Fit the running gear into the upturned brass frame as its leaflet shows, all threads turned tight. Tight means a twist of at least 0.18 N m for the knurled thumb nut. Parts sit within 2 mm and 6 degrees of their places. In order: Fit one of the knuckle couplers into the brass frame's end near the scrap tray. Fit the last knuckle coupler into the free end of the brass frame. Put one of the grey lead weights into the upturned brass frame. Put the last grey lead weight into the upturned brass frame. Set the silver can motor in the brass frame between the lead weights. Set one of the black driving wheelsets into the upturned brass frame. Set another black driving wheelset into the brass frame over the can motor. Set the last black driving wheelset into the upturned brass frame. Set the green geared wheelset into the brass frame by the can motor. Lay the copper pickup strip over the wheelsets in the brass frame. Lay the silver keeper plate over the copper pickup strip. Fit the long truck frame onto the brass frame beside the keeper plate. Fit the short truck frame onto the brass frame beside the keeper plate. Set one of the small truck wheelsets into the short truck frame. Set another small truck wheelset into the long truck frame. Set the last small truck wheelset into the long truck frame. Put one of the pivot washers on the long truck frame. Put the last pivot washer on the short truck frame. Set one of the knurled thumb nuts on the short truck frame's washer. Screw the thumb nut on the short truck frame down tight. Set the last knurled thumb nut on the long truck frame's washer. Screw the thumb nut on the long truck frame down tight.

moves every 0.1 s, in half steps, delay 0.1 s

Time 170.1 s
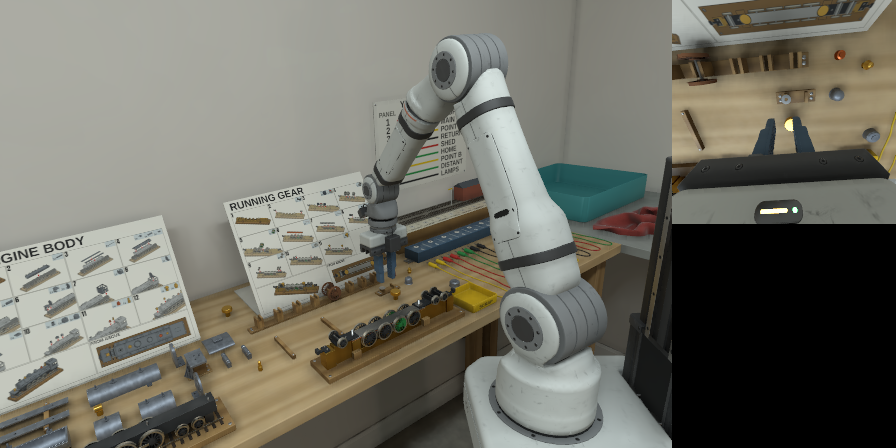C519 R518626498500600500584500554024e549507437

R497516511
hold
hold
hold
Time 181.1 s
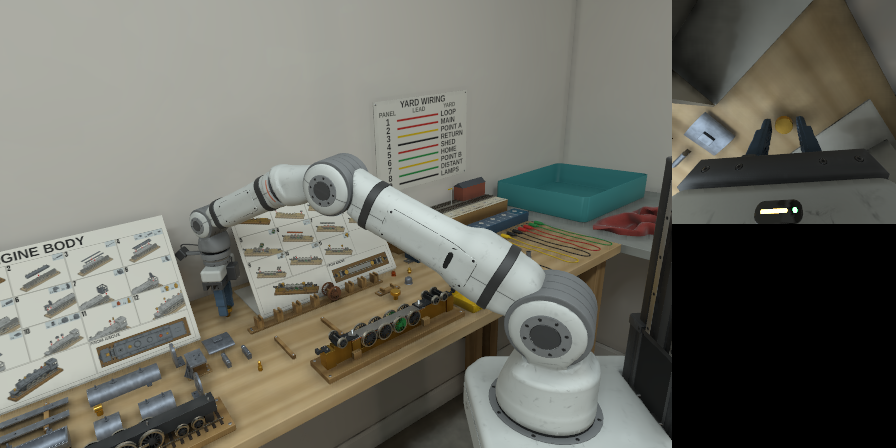C519 R419633486499600500508500600035e495548439

hold
R500500500500500500465
hold
hold
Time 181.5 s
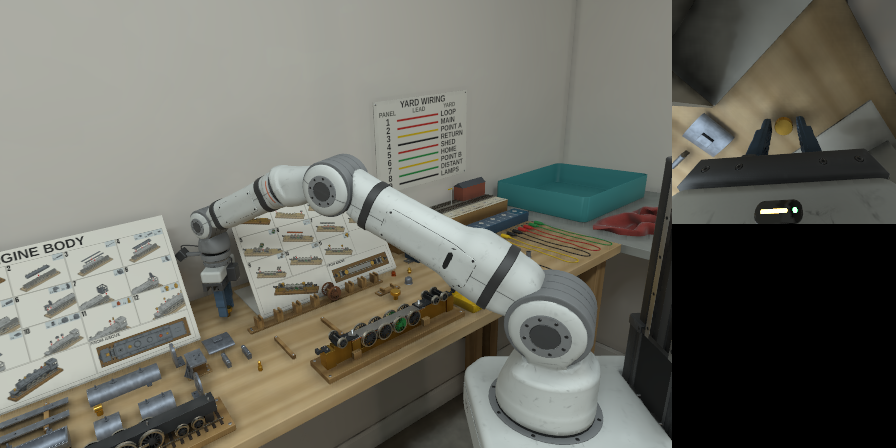C519 R419633486499600500508500600026e495548439

hold
hold
hold
R500488500
R500472500
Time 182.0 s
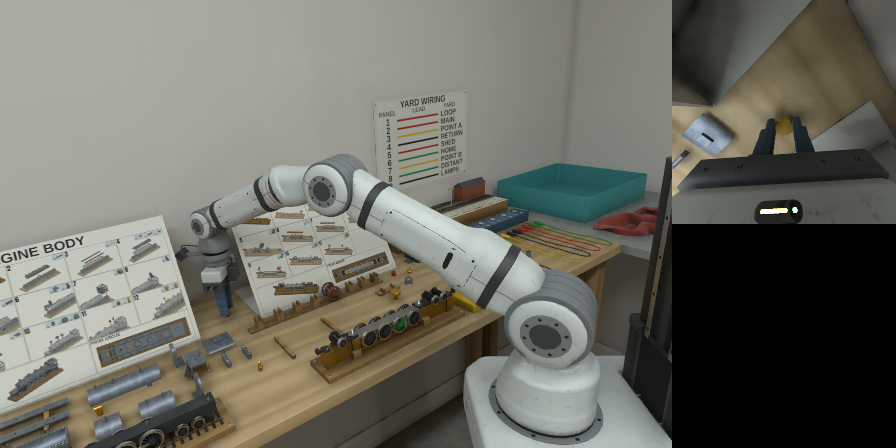C519 R419632486499600500508500600024e495548439

R500448500
R502430499
R502420499
R500420500
